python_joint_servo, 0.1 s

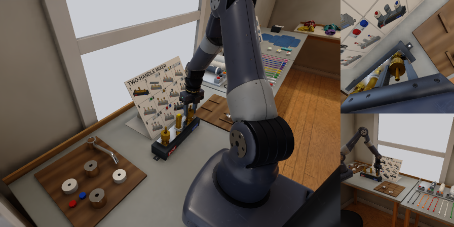R joints 40 48 94 0 38 164, 397 -277 100, 0 0 -100, -39 -92 0, 39. Torso joints 584. Base. Camera 56 388 655, 45 -65 -61, -81 -59 3
arm.servo_j([0.690, 0.838, 1.635, 0.001, 0.667, 2.856])
arm.gripper.move(0.039)
torso.move(0.584)
base.move(0.000, 0.000, 0.000)

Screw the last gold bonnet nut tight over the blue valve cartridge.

arm.servo_j([0.693, 0.838, 1.636, 0.001, 0.666, 2.845])
arm.gripper.move(0.054)
